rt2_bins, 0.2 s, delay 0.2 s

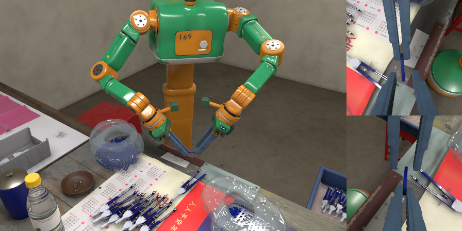R 370 -75 820, 17 62 -76, 97 -26 0, 5. L 380 -27 838, -13 -48 -87, -97 25 0, 25. Camera 1067 -247 1412, -83 16 -53, 18 98 1

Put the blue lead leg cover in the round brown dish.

0 144 93 139 126 127 102 240 124 137 147 128 128 128 174
